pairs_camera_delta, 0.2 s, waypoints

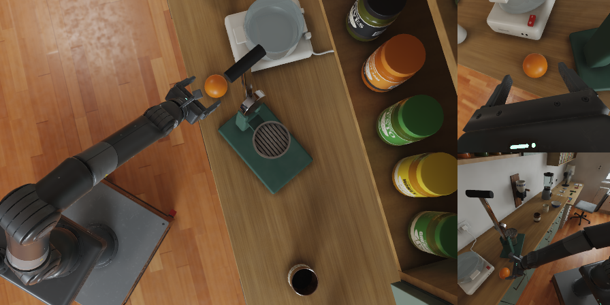R -74 -182 1327, 51 -46 73, 72 69 -6, 96. Camera 1383, 1 -10 -100

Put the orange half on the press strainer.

position x=+14 y=-13 z=+23 rotation rx=+0.1 ry=+0.1 rz=+0.0
